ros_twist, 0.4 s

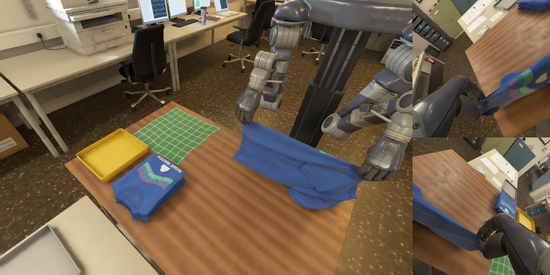R 339 -182 992, -15 0 -99, 99 0 -15, 0, tips 16 43 122, 22 58 125, 4 57 124, -13 53 122, -28 55 109. L 338 238 991, -15 -1 -99, -99 0 15, 1, tips 16 -42 122, 21 -57 125, 4 -57 125, -12 -53 122, -27 -55 110. Base. Camera 977 95 1514, -58 -46 -68, -63 78 1

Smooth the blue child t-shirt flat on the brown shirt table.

right_twist: {linear: {x: 0.032, y: 0.004, z: -0.017}, angular: {x: -0.01, y: 0.08, z: 0.02}}
right_gripper: {position: 0.000}
right_thumb: {thumb_x: 0.000, thumb_y: 0.000, thumb_z: 0.000}
right_index: {index_x: 0.000, index_y: 0.000, index_z: 0.000}
right_middle: {middle_x: 0.000, middle_y: 0.000, middle_z: 0.000}
right_ring: {ring_x: 0.000, ring_y: 0.000, ring_z: 0.000}
right_little: {little_x: 0.000, little_y: 0.000, little_z: 0.000}
left_twist: {linear: {x: 0.035, y: -0.001, z: -0.013}, angular: {x: -0.01, y: 0.06, z: 0.00}}
left_gripper: {position: 0.001}
left_thumb: {thumb_x: 0.000, thumb_y: 0.000, thumb_z: 0.000}
left_index: {index_x: 0.000, index_y: 0.004, index_z: -0.002}
left_middle: {middle_x: 0.000, middle_y: 0.000, middle_z: 0.000}
left_ring: {ring_x: 0.000, ring_y: 0.000, ring_z: 0.000}
left_little: {little_x: 0.000, little_y: 0.000, little_z: 0.000}
cmd_vel: {linear: {x: 0.000, y: 0.000}, angular: {z: 0.000}}
